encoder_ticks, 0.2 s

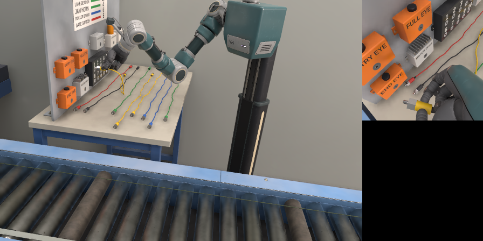R joints 36 5 -11 98 -25 -113 120, 627 -222 1071, 65 4 -76, -30 -91 -30, 2, tips 17 35 106, 18 58 109, 7 45 63, -10 42 56, -22 41 51. Torso joints 803. Base. Camera 1139 989 1486, -56 -71 -43, -81 58 9
2461,2107,1921,3162,1762,762,3408,2,17,35,106,18,58,109,7,45,63,-10,42,56,-22,41,51,803,0,0,2048

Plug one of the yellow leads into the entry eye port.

2514,2083,1969,3079,1749,745,3464,0,22,63,84,27,26,81,7,45,63,-10,43,56,-21,41,52,803,0,0,2048
